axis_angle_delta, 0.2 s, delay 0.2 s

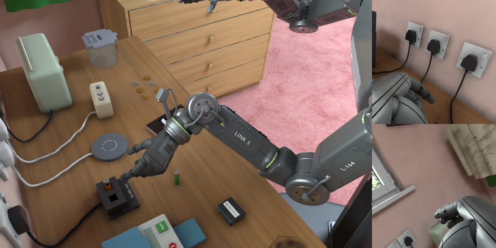R 514 -94 1109, 43 86 -26, 90 -41 14, 81, tips 13 -10 103, 18 89 104, 3 90 105, -11 90 102, -24 88 86. L 565 282 897, 81 13 -58, 17 -99 1, 38, tips 13 -4 105, 12 -74 105, 5 -36 62, -8 -34 55, -18 -32 50. Camera 317 679 1457, 20 -69 -70, -96 -27 -1

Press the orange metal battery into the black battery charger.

right position: 0.0 0.0 0.0; rotation: -0.70 -0.70 -0.15 0.1
left position: -0.2 0.0 0.3; rotation: 0.04 -0.01 1.00 0.4; gripper: 3.8; thumb: 0.0 0.0 0.0; index: 0.0 0.1 0.0; middle: 0.0 0.0 0.0; ring: 0.0 0.0 0.0; little: 0.0 0.0 0.0
